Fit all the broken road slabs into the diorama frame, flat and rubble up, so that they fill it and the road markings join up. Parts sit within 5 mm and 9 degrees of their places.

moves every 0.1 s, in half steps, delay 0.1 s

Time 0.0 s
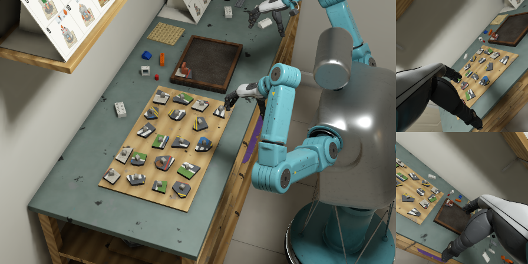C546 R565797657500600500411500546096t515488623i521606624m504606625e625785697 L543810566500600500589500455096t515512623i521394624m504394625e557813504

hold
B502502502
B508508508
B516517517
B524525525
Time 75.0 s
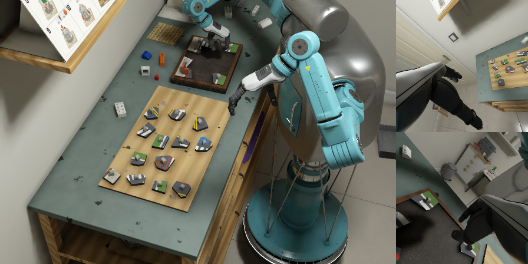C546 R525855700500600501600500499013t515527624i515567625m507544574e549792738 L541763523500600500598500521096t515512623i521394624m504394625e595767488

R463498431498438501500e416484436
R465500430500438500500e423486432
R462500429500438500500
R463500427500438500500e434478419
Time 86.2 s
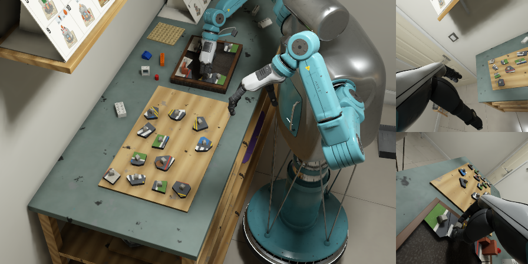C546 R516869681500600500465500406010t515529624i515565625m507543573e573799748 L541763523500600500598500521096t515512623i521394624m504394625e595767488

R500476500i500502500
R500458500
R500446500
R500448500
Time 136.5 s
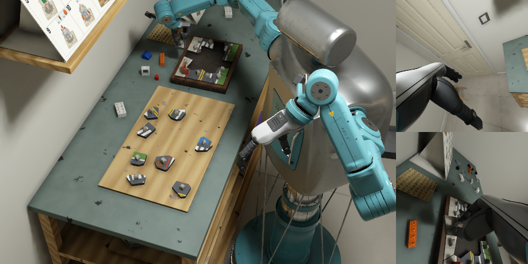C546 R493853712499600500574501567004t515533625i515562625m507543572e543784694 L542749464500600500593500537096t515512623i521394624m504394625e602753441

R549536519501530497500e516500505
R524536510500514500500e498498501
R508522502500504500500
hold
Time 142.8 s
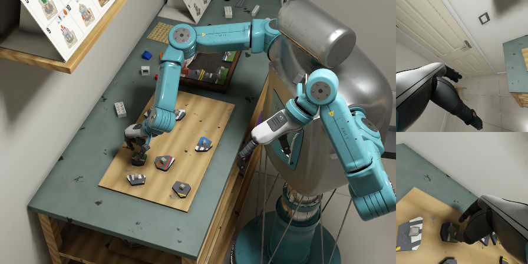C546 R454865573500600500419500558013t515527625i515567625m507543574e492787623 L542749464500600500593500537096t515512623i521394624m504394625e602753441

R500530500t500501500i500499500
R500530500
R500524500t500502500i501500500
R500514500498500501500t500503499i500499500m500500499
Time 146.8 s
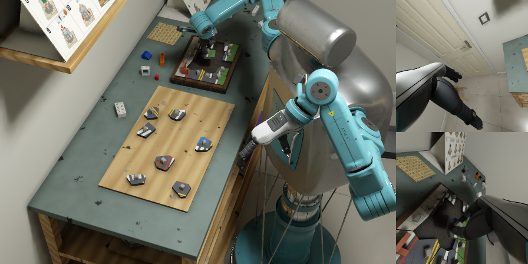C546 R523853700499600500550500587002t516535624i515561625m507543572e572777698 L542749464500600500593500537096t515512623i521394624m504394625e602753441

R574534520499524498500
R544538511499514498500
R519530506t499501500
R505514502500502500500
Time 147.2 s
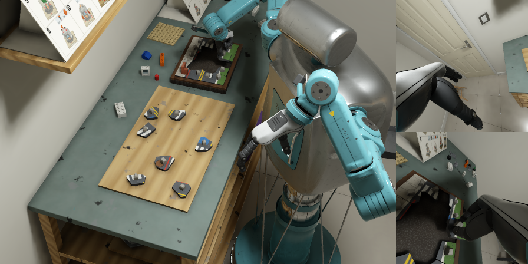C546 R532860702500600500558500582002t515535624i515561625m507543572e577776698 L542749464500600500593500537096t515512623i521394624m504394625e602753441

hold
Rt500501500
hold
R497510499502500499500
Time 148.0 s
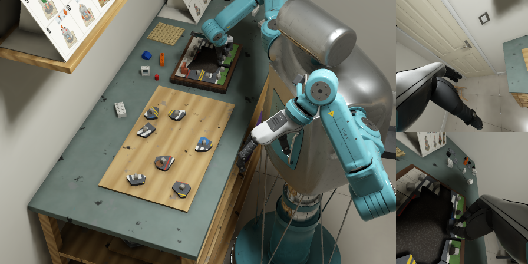C546 R532866702501600501559499580002t515535624i515561625m507543572e573778698 L542749464500600500593500537096t515512623i521394624m504394625e602753441

R500516500
R502512499
R504510498500502500500
R504508500500504500500
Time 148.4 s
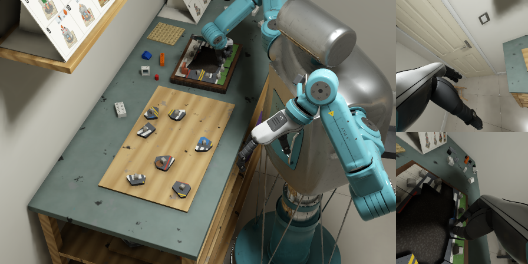C546 R532869702501600501560499580002t515535625i515561625m507543572e571779698 L542749464500600500593500537096t515512623i521394624m504394625e602753441

R502506499
R500504500
hold
hold
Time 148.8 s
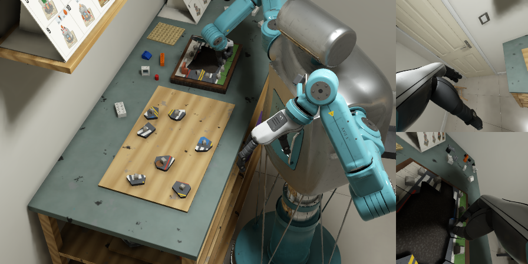C546 R532869702501600501561499579002t515535625i515561625m507543572e571779698 L542749464500600500593500537096t515512623i521394624m504394625e602753441

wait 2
Rt500501500i500500501
Rt500499500i500501500
Rt500498500i500502500
Rt500497500i500503499
Rt500497500
Rt500496500i500501500m500500501
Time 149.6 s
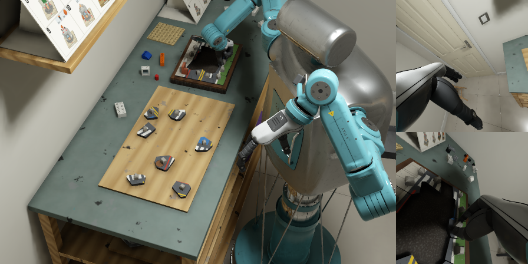C546 R532869702501600501561499579006t515532625i516563625m507543572e571779698 L542749464500600500593500537096t515512623i521394624m504394625e602753441

Rm500500502
R500488500t500495500i500503501
R500468500t500497500
R483448493500494500500e518494500
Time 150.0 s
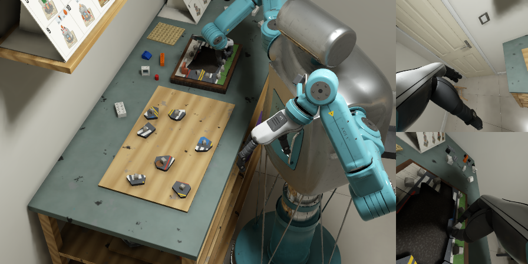C546 R532866702501600501561499579012t515528625i516566626m507543574e573778698 L542749464500600500593500537096t515512623i521394624m504394625e602753441

R452434482500486500500e496500500
R420444465500476500500e458504502
R399470450500468500500e420512499
R389490437500464500500e400516494
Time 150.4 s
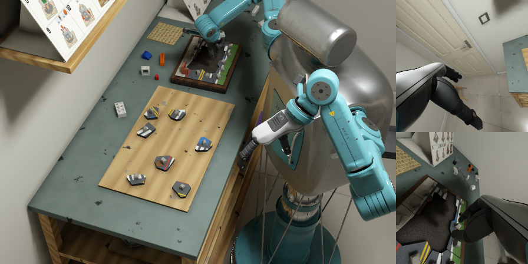C546 R517855695501600501547499588013t515527625i516566626m507543574e565779698 L542749464500600500593500537096t515512623i521394624m504394625e602753441

R392500428500464500500e390516484
R396500419500464500500e393512478
R403500411500464500500
R413500404498464501500
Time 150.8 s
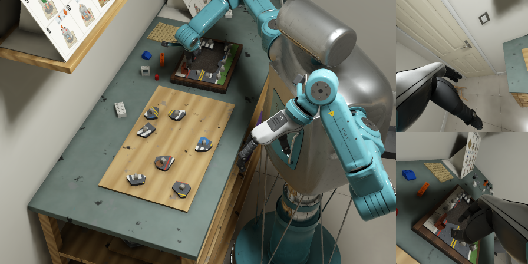C546 R495855678501600501522499598013t515527625i516566626m507543574e542782694 L542749464500600500593500537096t515512623i521394624m504394625e602753441

R420500400498464501500
R428500394498466501500
R435500387499466503500e411504439
R444500382501466502500e418506435
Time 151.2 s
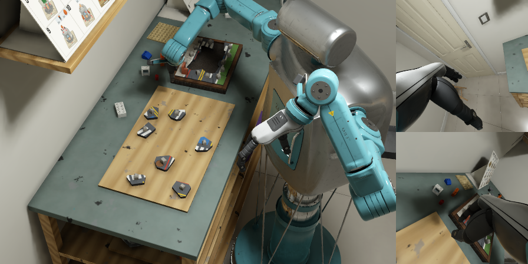C546 R479855655501600501496499600013t515527625i516566626m507543574e522784683 L542749464500600500593500537096t515512623i521394624m504394625e602753441

R452498380500466500500e423506428
R464502377498466501500
R469500374498466501500
R479500371498468501500
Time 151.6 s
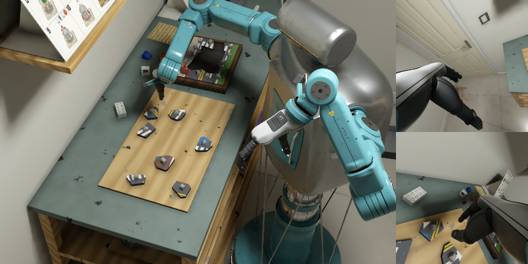C546 R470855629500600501471499596013t515527625i516566626m507543574e506786666 L542749464500600500593500537096t515512623i521394624m504394625e602753441

R488500371498468501500
R497500370498468501500
R507500369500468500500e460490399
R517500371500468500500e466482398
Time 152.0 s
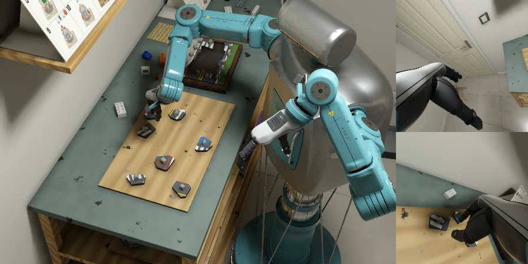C546 R469855601500600501449499586013t515527625i516566626m507543574e496786646 L542749464500600500593500537096t515512623i521394624m504394625e602753441

R523500372498468501500e475474393
R529514385497470499500e486488401
R532530402498474501500
R526542430500482500500
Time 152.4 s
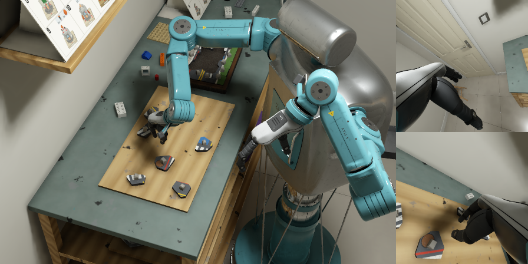C546 R475860574500600501430499572013t515527625i516566626m507543574e492785624 L542749464500600500593500537096t515512623i521394624m504394625e602753441

R513542461500490500500
R506532486
R503514496497498499500
hold
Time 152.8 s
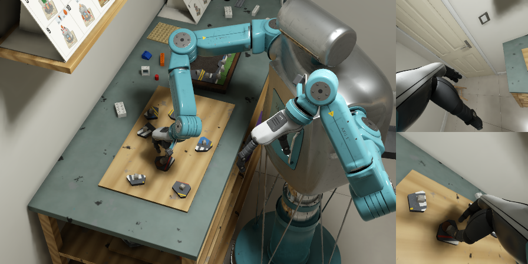C546 R476865570500600500428500570013t515527625i516566626m507543574e493789619 L542749464500600500593500537096t515512623i521394624m504394625e602753441

hold
R500500500
R500508500
R500522500
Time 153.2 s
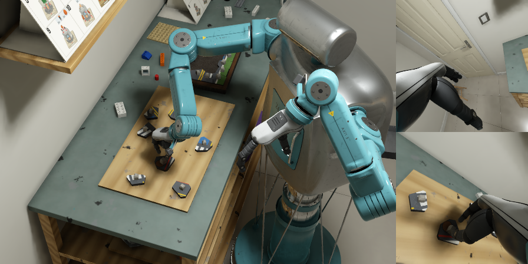C546 R476865570500600500428500569013t515527625i516566626m507543574e493789619 L542749464500600500593500537096t515512623i521394624m504394625e602753441

R500530500t500501500i499499500
R500530500
R500522500i500498500
R500514500t500501500
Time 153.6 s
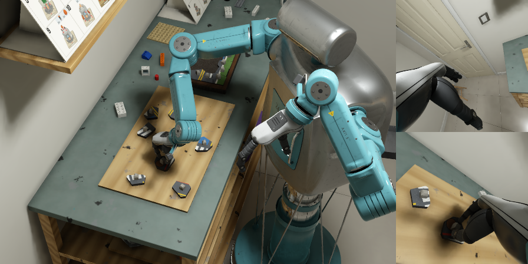C546 R476871570500600500428500569011t515528625i515566626m507543574e493792618 L542749464500600500593500537096t515512623i521394624m504394625e602753441

R501508502t500506500i501493500
R500504500
R500502500t500506500i500493500
Rt500502499i500496499
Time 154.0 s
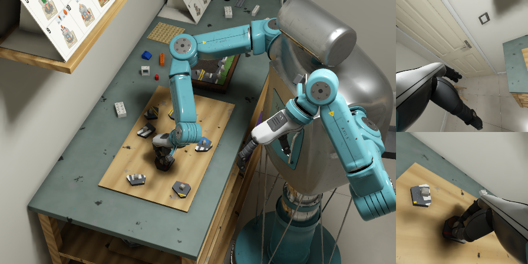C546 R476872570500600500428500569005t515532625i515561627m507543574e494793618 L542749464500600500593500537096t515512623i521394624m504394625e602753441

R500488500m500500499
R500468500
R501440511498506501500m500500498
R500414530500518500500i500498499
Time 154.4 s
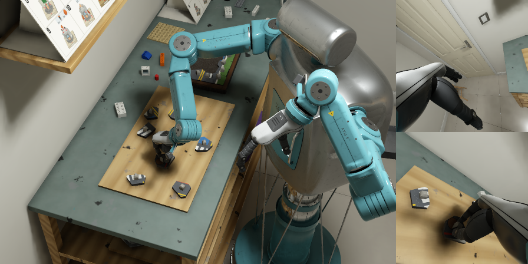C546 R476865571500600499429500571006t515531624i516560626m507544573e493789620 L542749464500600500593500537096t515512623i521394624m504394625e602753441

R500416552500534500500e495436537
R501440574500550500500e498432539
R503468591502560499500e503444544
R504486597502562499500e506466549
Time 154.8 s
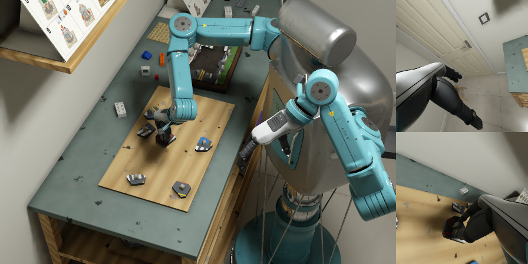C546 R477852586499600499456501590005t515531624i516560626m507544572e493776629 L542749464500600500593500537096t515512623i521394624m504394625e602753441

R506496596502562499500e508490557
R510502595501564497500e512504569
R512502595502564499500e516506573
R514500594502562499500e521504573
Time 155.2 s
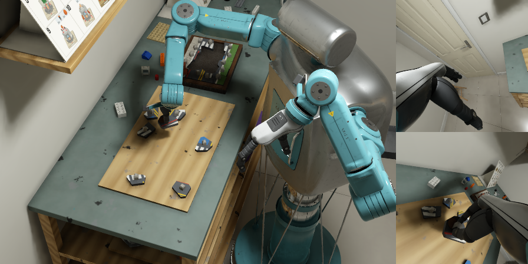C546 R479852606499600499501501600005t515531624i516560625m507544572e495775643 L542749464500600500593500537096t515512623i521394624m504394625e602753441

R516500594502562499500
R516500594502562499500
R518500593500562500500
R518500590500562500500
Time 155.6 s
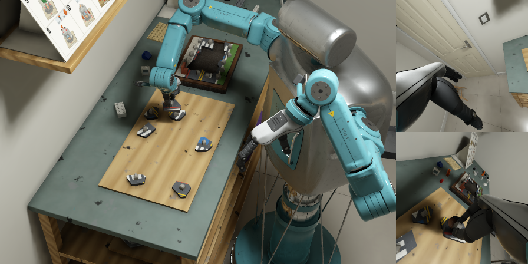C546 R482852626499600500546501589005t515531624i516560625m507544572e502777660 L542749464500600500593500537096t515512623i521394624m504394625e602753441

R520500589502562499500
R522500588502562499500
R522500588500562500500
R524500587500562500500
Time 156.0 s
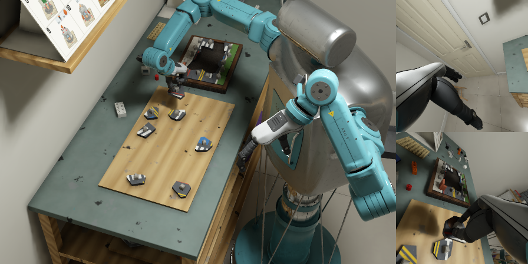C546 R487852646499600500581501558005t515531624i516560625m507544572e513779675 L542749464500600500593500537096t515512623i521394624m504394625e602753441

R525502586500562500500
R524500584500562500500
R524500584502562499500
R524500584501562497500
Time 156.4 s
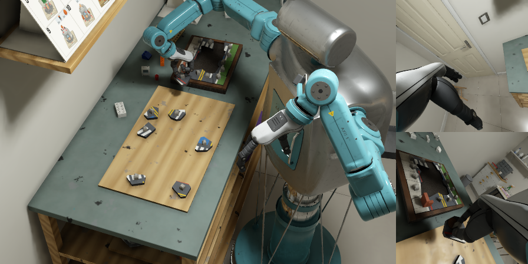C546 R493852664499600500599501515005t515531624i516560625m507544572e527781686 L542749464500600500593500537096t515512623i521394624m504394625e602753441

R526500583500560500500
R526500583500560500500
R526500583500562500500
R528502583502562499500
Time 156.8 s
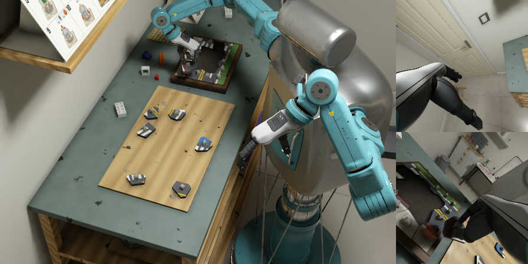C546 R498852682500600500595500469005t515531624i516560625m507544572e539783693 L542749464500600500593500537096t515512623i521394624m504394625e602753441

R528504578502558499500
R524504571500554500500
R518508556501544502500
R514510540503530501500e517510502
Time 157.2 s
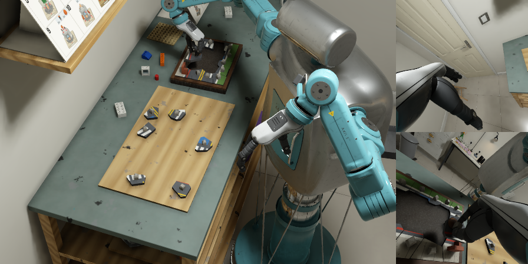C546 R504853697500600500576500434005t515531624i516560625m507544572e546784695 L542749464500600500593500537096t515512623i521394624m504394625e602753441

R508508523502516499500
R502504508500506500500
R501502502
hold
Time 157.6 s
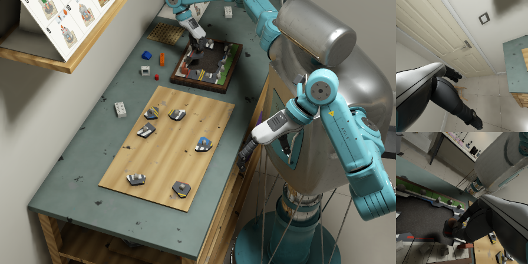C546 R505854700500600500570500429005t515531624i516560625m507544572e547785695 L542749464500600500593500537096t515512623i521394624m504394625e602753441

hold
R502528499501502502500
R503556496502502504500
R501554497
R500536500501500502500
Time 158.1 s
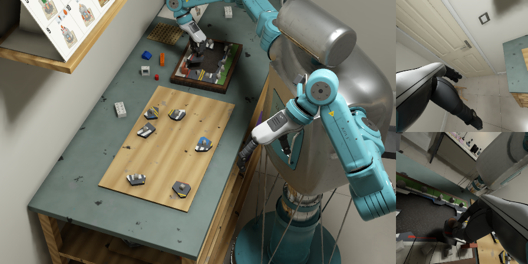C546 R505861700499600501570502428005t515531624i516559625m507544572e545785695 L542749464500600500593500537096t515512623i521394624m504394625e602753441

R500524500
R500518500
R500516500e487494498
R500514500e489494497
